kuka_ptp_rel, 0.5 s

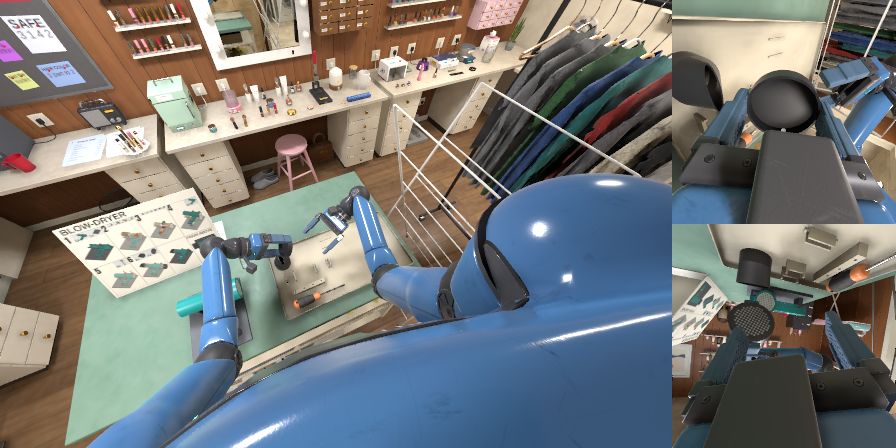R joints 13 17 78 57 -113 61, 493 -135 144, -16 83 -53, -89 -35 -28, 94. L joints -6 16 78 58 -89 2, 526 -18 139, -4 -85 -53, -7 -52 85, 80. Torso joints 827. Base. Camera 95 -30 860, 50 -23 -83, -42 -91 0

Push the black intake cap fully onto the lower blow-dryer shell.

R: PTP_REL {A1 -5.55, A2 -0.90, A3 -8.24, A4 17.48, A5 13.61, A6 17.45}
L: PTP_REL {A1 6.07, A2 -1.73, A3 -5.37, A4 15.82, A5 -0.17, A6 -5.42}
L: GRIP(70.5)
